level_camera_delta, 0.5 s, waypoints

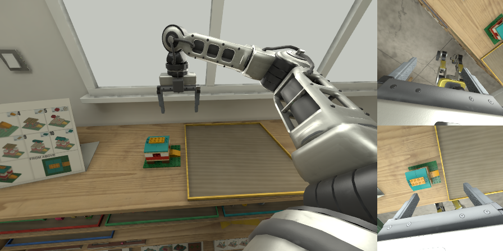R -32 212 409, 1 100 -1, 100 -1 7, 110. L -347 60 41, 0 100 0, 84 0 54, 110. Base. Head -33 35. Camera 458, 0 57 82, 100 0 0

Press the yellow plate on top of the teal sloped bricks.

done
